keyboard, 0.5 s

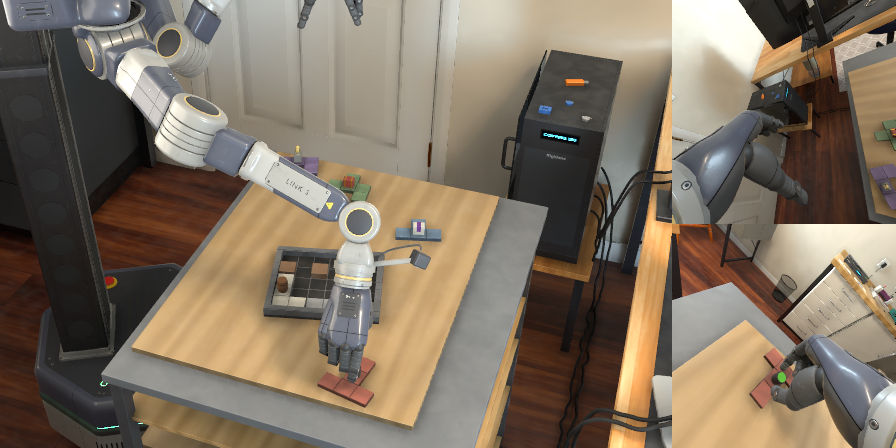R 27 1086 1010, 0 100 1, -19 1 -98, 15, tips 15 26 125, 15 69 126, 6 43 74, -10 40 66, -21 39 60. L -16 836 1749, 0 100 0, -99 0 -17, 96, tips 15 12 123, 21 -106 124, 4 -106 125, -13 -107 122, -28 -104 102. Base. Camera 1130, 0 62 79, 100 0 0

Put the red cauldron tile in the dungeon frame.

R> f3 x15 thumb 0 7 0 index 0 -7 0
